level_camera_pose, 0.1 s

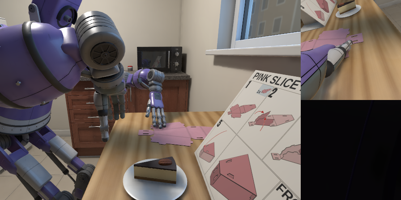R -104 171 395, 0 100 3, -8 -3 100, 96, tips 15 -12 123, 21 106 124, 4 106 125, -13 107 122. L -7 308 767, -27 96 2, -31 -11 94, 30, tips 56 -104 75, 26 -141 101, 6 -156 99, -17 -148 94. Base. Camera 310, 0 26 96, 100 1 0
R474543349500600503492497600096t500500500i500500500m500500500r500500500 L498577442473596502469489594030t500500500i500500500m500500500r500500500 B500500500

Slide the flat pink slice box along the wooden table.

L498582442471596504469486594028i501497496m497503504r499504504
